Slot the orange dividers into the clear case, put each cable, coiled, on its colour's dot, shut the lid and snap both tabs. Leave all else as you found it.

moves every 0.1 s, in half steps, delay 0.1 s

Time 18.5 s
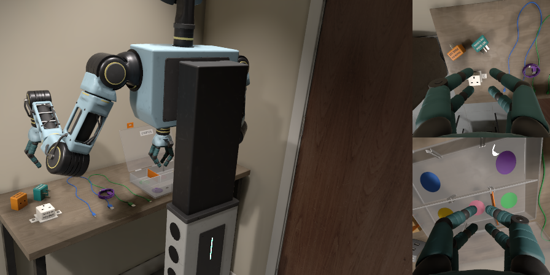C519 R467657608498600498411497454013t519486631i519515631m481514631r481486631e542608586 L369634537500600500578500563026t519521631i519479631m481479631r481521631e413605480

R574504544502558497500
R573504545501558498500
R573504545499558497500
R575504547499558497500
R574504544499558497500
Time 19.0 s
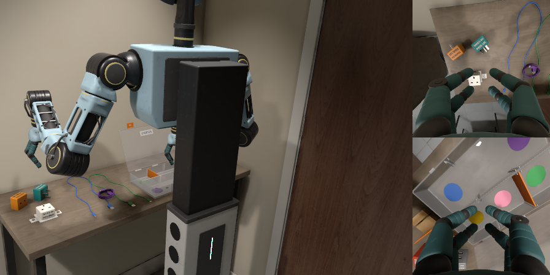C519 R482658618498600498400498495013t519486631i519515631m481514631r481486631e550607581 L369634537500600500578500563026t519521631i519479631m481479631r481521631e413605480

R574504544502558497500
R574504544502558497500
R573504545502558497500
R573504545501558498500
R574504544501558498500e505500477
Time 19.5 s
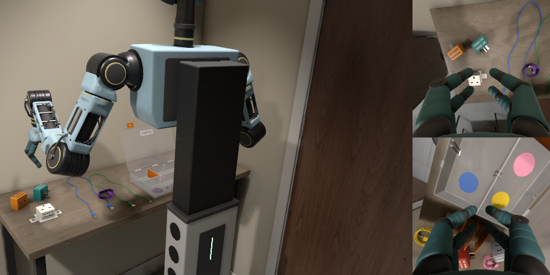C519 R498659627499600499407499536013t519486631i519515631m481514631r481486631e555606577 L369634537500600500578500563026t519521631i519479631m481479631r481521631e413605480

R572504543501558498500
R569504540501554498500
R558502536501546498500
R545502527501536498500
R528502516501522498500
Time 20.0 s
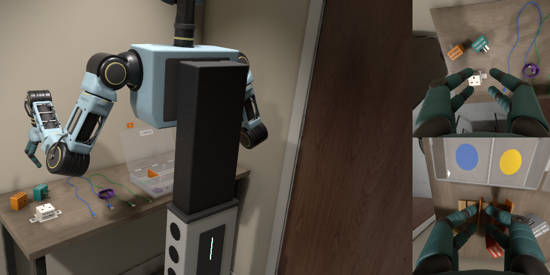C519 R511660636499600499426500567013t519486631i519515631m481514631r481486631e556606574 L369634537500600500578500563026t519521631i519479631m481479631r481521631e413605480

hold
hold
hold
hold
R501514498500502500500
R501528498
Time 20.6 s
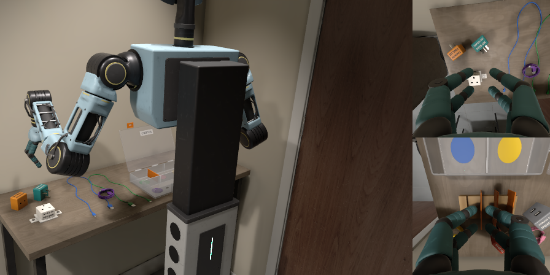C519 R513660637500600500429500571013t519486631i519515631m481514631r481486631e556606573 L369634537500600500578500563026t519521631i519479631m481479631r481521631e413605480

R501538498
R498538499500502500500t500504500i500495500m500495500r500505500
R498526499
Rt500505500i500495500m500495500
R501502498t500505500i500495500m500495500r500505500
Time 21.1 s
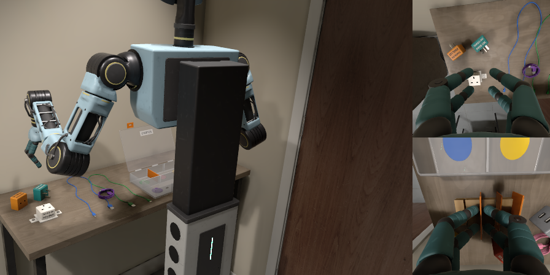C519 R512667637500600499431500572005t519489631i519511631m481510631r481490631e554607573 L369634537500600500578500563026t519521631i519479631m481479631r481521631e413605480

Rt500505500i500495500m500495500r500505500
Rt500505500i500495500m500495500r500505500
Rt500504498i500493497m500493497r500507497
Rt500513492i500479488m500479487r500520488
Rt500521486i500468477m500467476r500532477
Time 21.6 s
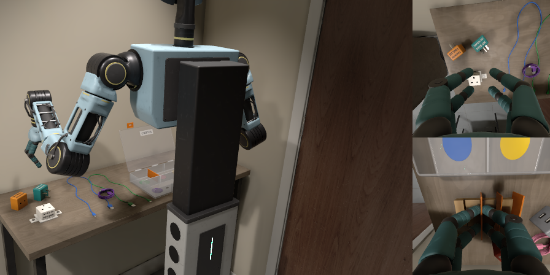C519 R512667636500600500431500572000t519493631i519507631m481507631r481493631e554607573 L369634537500600500578500563026t519521631i519479631m481479631r481521631e413605480

Rt500523485i500466474m500465473r500534474
Rm500466474
hold
R501494498
R501470498
R501442498
R495422492502494501500
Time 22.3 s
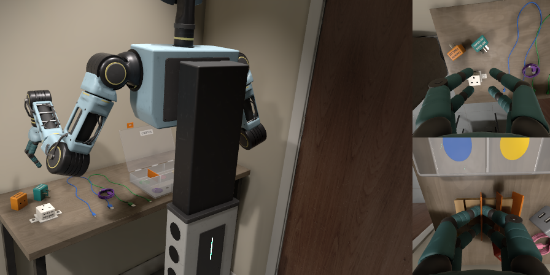C519 R512664637500600500431500572000t519494630i519506630m481506631r481494630e555606573 L369634537500600500578500563026t519521631i519479631m481479631r481521631e413605480

R489418483500486500500
R477440466500470500500
R465466451500456500500
R457490438500448500500
R452496435500444500500
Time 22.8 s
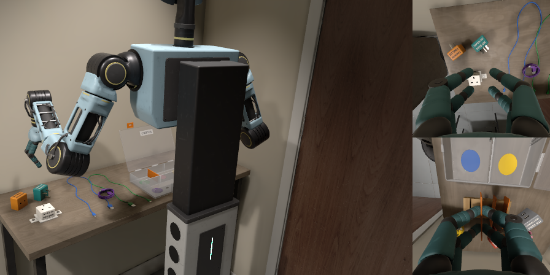C519 R508652631500600500419499559000t519494630i519506630m481506631r481494630e558605573 L369634537500600500578500563026t519521631i519479631m481479631r481521631e413605480

R451500432498442499500
R450500434498442499500
R452500435500442500500
R452498435499444502500t500521487
R453498433499442502500
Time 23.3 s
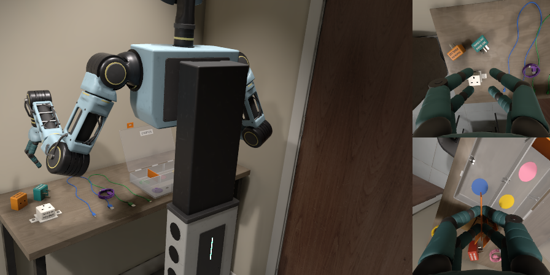C519 R499652619501600501403501525000t519494630i519506630m481506631r481494630e560604574 L369634537500600500578500563026t519521631i519479631m481479631r481521631e413605480

R453498433499442502500e493502510
R453500433499442502500
R453500433500444500500
R452500435498444499500
R452498435498444499500
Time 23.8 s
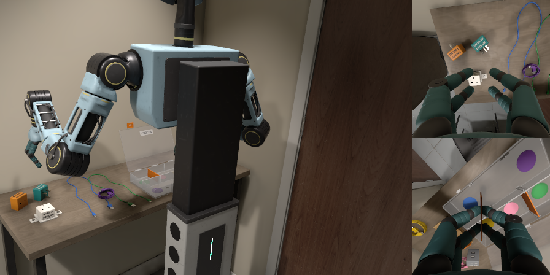C519 R488652605500600501401500483000t519494630i519506630m481506631r481494630e559604577 L369634537500600500578500563026t519521631i519479631m481479631r481521631e413605480

R452498435499442502500
R455498434499442502500
R455500437499444502500
R459502442497450501500
R467516455499462502500
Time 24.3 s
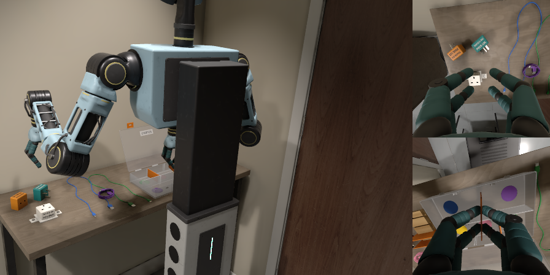C519 R477652590500600501419501442000t519494630i519506630m481506630r481494630e552607581 L369634537500600500578500563026t519521631i519479631m481479631r481521631e413605480

R478526469499474502500
R489526483499486502500
hold
hold
hold
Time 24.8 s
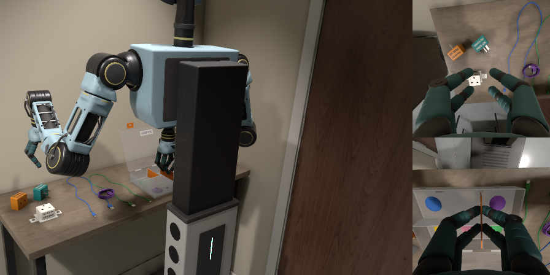C519 R473656585500600500429500430000t519494630i519506630m481506630r481494630e549607582 L369634537500600500578500563026t519521631i519479631m481479631r481521631e413605480

hold
R504506498
R507514497501498503500
R507520497
R504524498
R503532499499500502500
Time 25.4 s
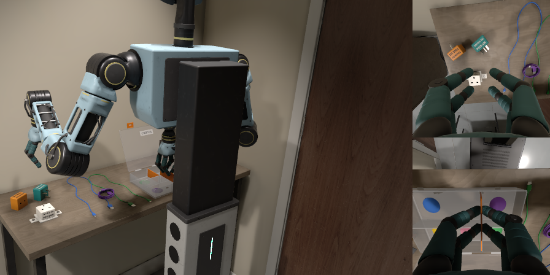C519 R474658585499600500429499429000t519494630i519506630m481506630r481494630e551607582 L369634537500600500578500563026t519521631i519479631m481479631r481521631e413605480

R501540498
R503544499
R503542499t500516491i500474482m500473482r500527482
R503530499t500506497i500490495m500490495r500510495
Rt500499500i500501500m500501500r500499500
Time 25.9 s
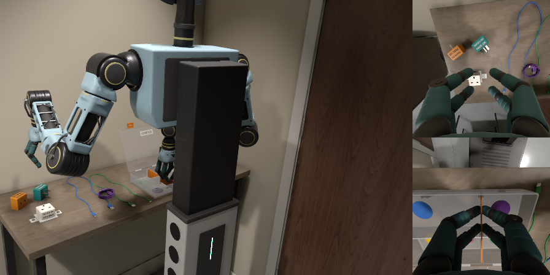C519 R474666585499600500429499429000t519494630i519506630m481506631r481494630e551607581 L369634537500600500578500563026t519521631i519479631m481479631r481521631e413605480

Rt500497500i500503500m500503500r500497500
Rt500495500i500505500m500505500r500495500
Rt500493500i500506500m500506500r500493500
Rt500495501
hold
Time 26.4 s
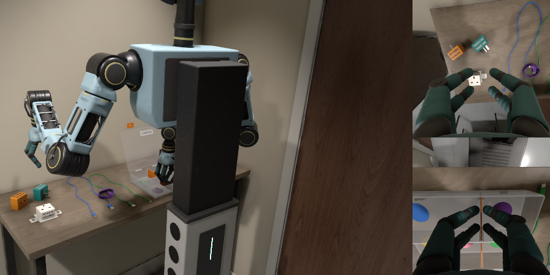C519 R474668585498600500429499429006t519488630i519511631m481511631r481489631e551607581 L369634537500600500578500563026t519521631i519479631m481479631r481521631e413605480

Rr500499500
hold
hold
hold
R502470501e501500496
R503444502500504500500
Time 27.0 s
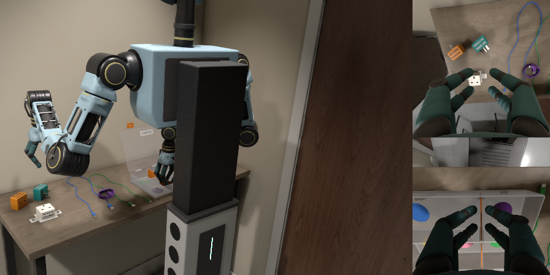C519 R474667585498600500429499429012t519486631i519514631m481514631r481485631e551607581 L369634537500600500578500563026t519521631i519479631m481479631r481521631e413605480

R512432518500516500500
R523446534500530500500
R534468554498544499500
R541488565499552497500
R546498573499556497500
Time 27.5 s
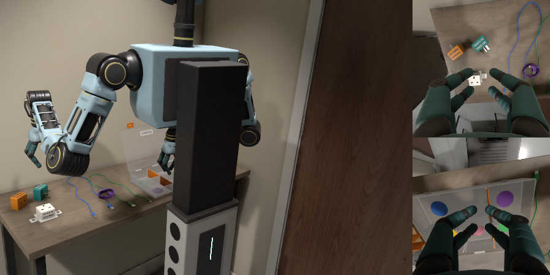C519 R478657593498600499416498446012t519486631i519514631m481514631r481486631e554606580 L369634537500600500578500563026t519521631i519479631m481479631r481521631e413605480

R544504575501558498500
R544504575500560500500
R546504573501560498500
R546502573501560498500e507500486
R546502573501558498500e502502487
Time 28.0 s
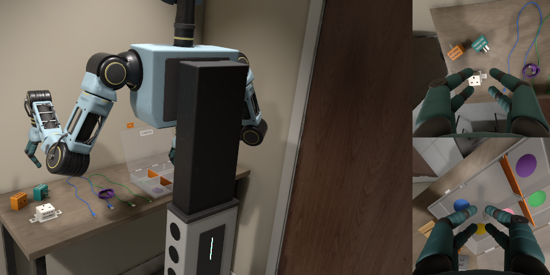C519 R486658607499600499402499482012t519486631i519514631m481514631r481486631e558604579 L369634537500600500578500563026t519521631i519479631m481479631r481521631e413605480

R544504572501558498500
R546504573501558498500
R544504575501560498500
R544504575501560498500
R543504573501560498500
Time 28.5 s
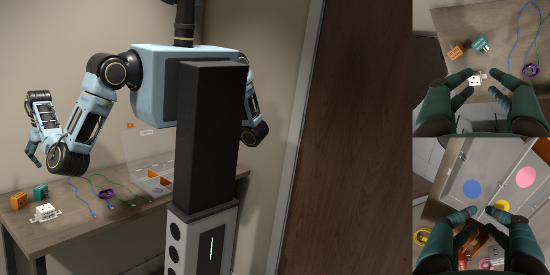C519 R495658622500600499403500525012t519486631i519514631m481514631r481486631e558605577 L369634537500600500578500563026t519521631i519479631m481479631r481521631e413605480

R544504572501558498500
R542502571503558499500
R542502568503556499500
R537502557503548499500
R528502545500536500500
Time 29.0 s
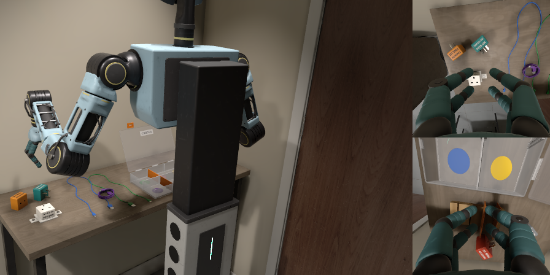C519 R505659639500600500424500565012t519486631i519514631m481514631r481486631e553606579 L369634537500600500578500563026t519521631i519479631m481479631r481521631e413605480

R519500526500522500500
hold
hold
hold
hold
R500514500
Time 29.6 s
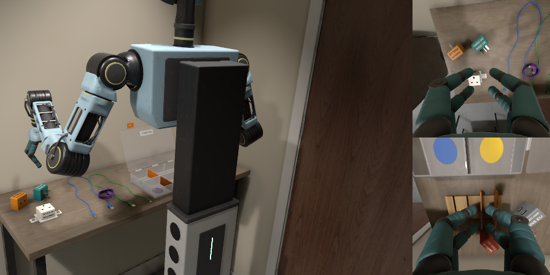C519 R507660642500600500431500572012t519486631i519514631m481514631r481486631e552607581 L369634537500600500578500563026t519521631i519479631m481479631r481521631e413605480

R500530500501498498500
R500542500
R500540500t500505500i500496500m500495500r500504500
R500528500502498501500
Rt500505500i500496500m500495500r500504500
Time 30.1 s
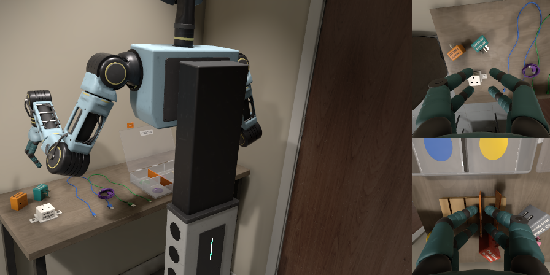C519 R507667643501600500430501571007t519489631i519512631m481512631r481488631e551607581 L369634537500600500578500563026t519521631i519479631m481479631r481521631e413605480

Rt500505500i500496500m500495500r500504500
Rt500505500i500496500m500495500r500504500
Ri500496500m500495500r500504500
Rt500499500i500498500m500500499r500505500
Rt500506497i500493497m500491496r500507497
Rt500516492i500479488m500477487r500520488
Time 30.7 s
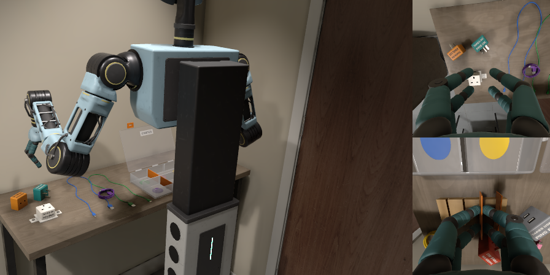C519 R507667643500600500430500571000t519493631i519508631m481508631r481493631e551607580 L369634537500600500578500563026t519521631i519479631m481479631r481521631e413605480

Rt500524485i500467477m500466476r500531477
Rt500524484i500465474m500464473r500533475
Ri500466475
R500494500t500523485r500532476
R500466500
R499436497500498500500
R493418493500490500500
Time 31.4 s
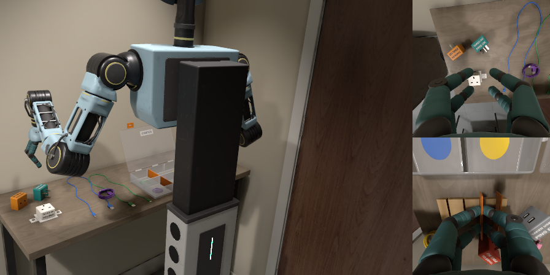C519 R507664643500600501429500571000t519495630i519507630m481506631r481494630e552607581 L369634537500600500578500563026t519521631i519479631m481479631r481521631e413605480

R485420486500480500500
R474444478500464500500
R465470470500452500500
R460490466498442499500
R456496464498438499500e500496514
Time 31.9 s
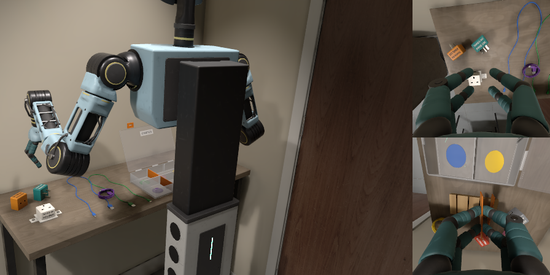C519 R502652639500600501416500554000t519495630i519507630m481506631r481494630e554605583 L369634537500600500578500563026t519521631i519479631m481479631r481521631e413605480

R456498464498438499500
R454500465500438500500
R455500463499438502500
R455500463499438502500
R456498464499438502500
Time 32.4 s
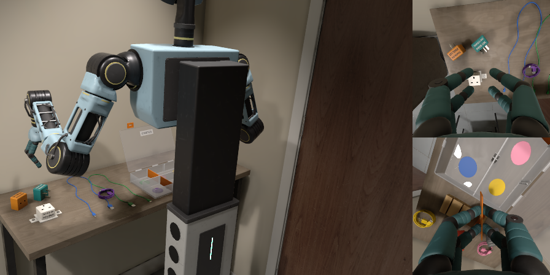C519 R493652633501600501401501517000t519495630i519507630m481506631r481494630e554605586 L369634537500600500578500563026t519521631i519479631m481479631r481521631e413605480

R456498464500438500500
R456498464500438500500t500522486i500466474
R455500463500438500500
R456500464499438502500
R456500464497438501500
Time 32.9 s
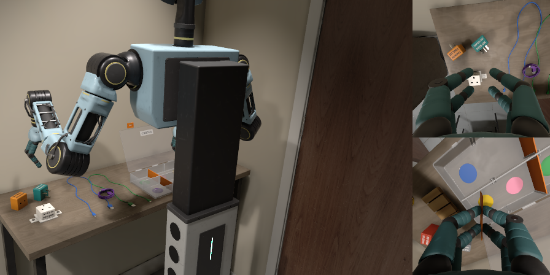C519 R483652624501600501405501467000t519495630i519507630m481506631r481494630e551603592 L369634537500600500578500563026t519521631i519479631m481479631r481521631e413605480

R458498465497440501500
R459502468500444500500
R469514475500454500500
R479528481500468500500
R489526491499482502500
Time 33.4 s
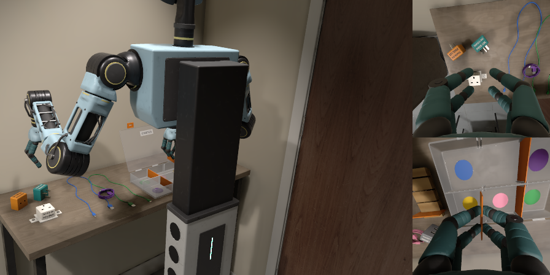C519 R474653618501600501426501433000t519495630i519507630m481506631r481494630e547603596 L369634537500600500578500563026t519521631i519479631m481479631r481521631e413605480

hold
hold
hold
hold
R503498499499500502500
R504500498497500505500
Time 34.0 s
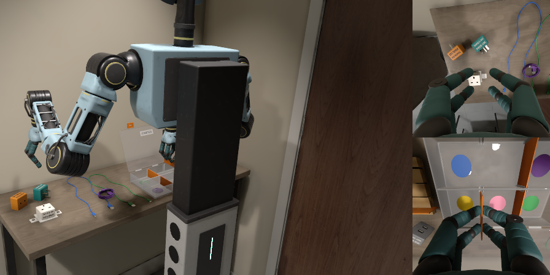C519 R473656617500600500430500429000t519495630i519507630m481506631r481494630e547603596 L369634537500600500578500563026t519521631i519479631m481479631r481521631e413605480

R506500499495500508500e510502492
R506502499495500508500
R504504498495500508500
R503508499496500507500
R503514499
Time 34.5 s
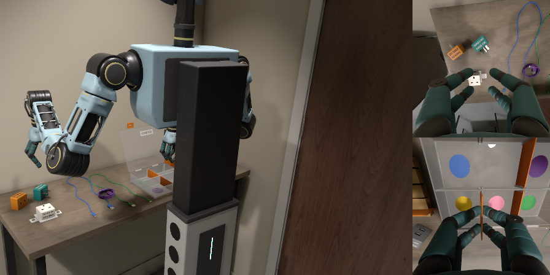C519 R474656617496600497430495429000t519495630i519507630m481506631r481494630e549603595 L369634537500600500578500563026t519521631i519479631m481479631r481521631e413605480

R503522499
R503530499
R501540498
R501544498
R501544498t500517491i500472482m500471481r500525483
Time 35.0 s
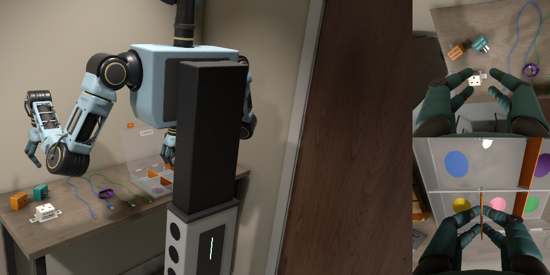C519 R474663617494600496430493429000t519495630i519507630m481506631r481494630e549604594 L369634537500600500578500563026t519521631i519479631m481479631r481521631e413605480

R501530498t500506497i500490495m500489495r500509495
R503516499t500499500i500501500m500501500r500499500
Rt500497500i500503500m500503500r500497500
Rt500496500i500505500m500505500r500496500
Rt500493500i500507500m500507500r500494500
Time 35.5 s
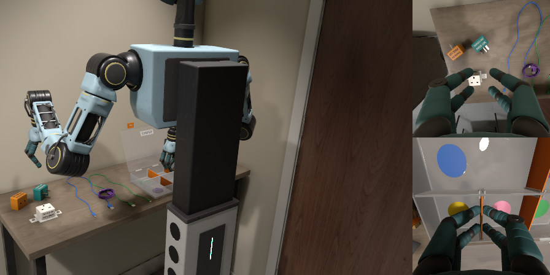C519 R474668617494600496430493429000t519493631i519509631m481509631r481492631e549604593 L369634537500600500578500563026t519521631i519479631m481479631r481521631e413605480

Ri500505500
Rm500503500
hold
hold
hold
